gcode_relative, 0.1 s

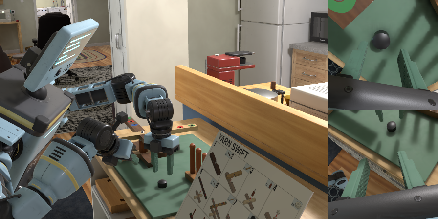R 460 -201 176, 26 72 -65, 94 -35 0, 44. L 551 -44 74, 1 0 -100, 88 -47 0, 47. Base. Camera 664 -1414 682, -7 96 -28, 100 6 -3

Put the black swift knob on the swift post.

T2 G91 G1 X-2.0 Y0.5 Z-5.1
